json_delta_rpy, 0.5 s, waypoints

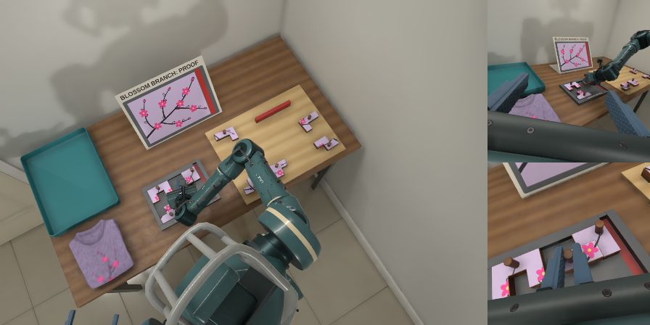R 485 -116 52, 71 -33 -62, -41 -91 1, 12. L 261 326 287, 67 -74 -8, -74 -66 -11, 110. Base. Camera 37 -42 1349, 25 -23 -94, -67 -74 0

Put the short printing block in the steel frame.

{"right": {"position": {"x": 0.7, "y": -1.9, "z": -12.8}, "rotation": {"roll": 0.0, "pitch": 0.0, "yaw": 0.5}, "grip": 0.00}}
